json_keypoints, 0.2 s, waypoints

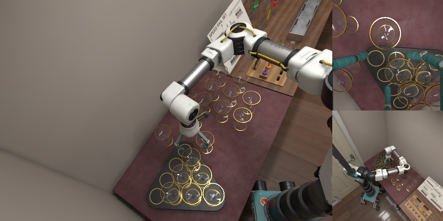R 463 -216 191, 1 0 -100, -8 100 0, 95, tips 0 -54 200, 46 27 200, -47 27 200. Base. Camera 378 147 1069, 21 -51 -83, -98 -7 -20
{"arm": {"points": [461.8, -216.3, 310.8, 467.7, -273.6, 191.0, 458.7, -159.4, 190.7], "thumb": [0.0, -53.8, 199.8], "index": [46.3, 26.9, 199.6], "middle": [-46.6, 26.8, 199.6]}, "base": [0.0, 0.0, 0.000]}

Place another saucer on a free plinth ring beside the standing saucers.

{"arm": {"points": [424.0, -250.0, 289.6, 424.3, -307.0, 169.4, 424.4, -192.2, 169.8], "thumb": [0.0, -53.8, 199.9], "index": [47.2, 27.8, 199.6], "middle": [-47.2, 27.2, 199.6]}, "base": [-0.1, -0.2, 0.000]}
